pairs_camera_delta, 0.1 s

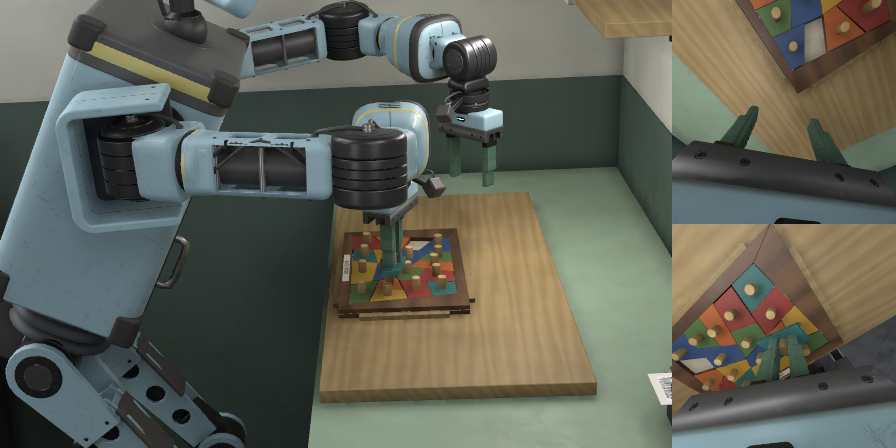R 89 52 1785, 4 93 36, -44 34 -83, 13. L 239 -88 1979, 6 93 36, -64 -24 73, 69. Base. Camera 799, -6 -93 -37

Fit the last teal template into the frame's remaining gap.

R: position x=+15 y=-20 z=+48 rotation rx=+0.8 ry=+5.3 rz=+1.5 grip=-6 | L: position x=+30 y=-16 z=+32 rotation rx=+0.1 ry=+0.1 rz=-0.3 | base forward=+0 left=+0 turn_left=+0.0
